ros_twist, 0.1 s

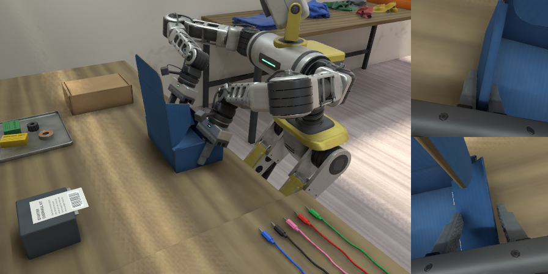R 403 -117 67, 50 5 -87, 8 -100 -1, 53. L 389 101 25, 46 3 -89, 7 -100 0, 9. Base. Camera 731 882 607, -36 -78 -51, -91 41 1

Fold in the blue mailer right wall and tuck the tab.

right_twist: {linear: {x: 0.001, y: -0.007, z: -0.049}, angular: {x: -0.01, y: 0.00, z: 0.02}}
right_gripper: {position: 0.043}
left_twist: {linear: {x: 0.000, y: 0.000, z: 0.000}, angular: {x: 0.00, y: 0.00, z: 0.00}}
left_gripper: {position: 0.008}
cmd_vel: {linear: {x: 0.000, y: 0.000}, angular: {z: 0.00}}
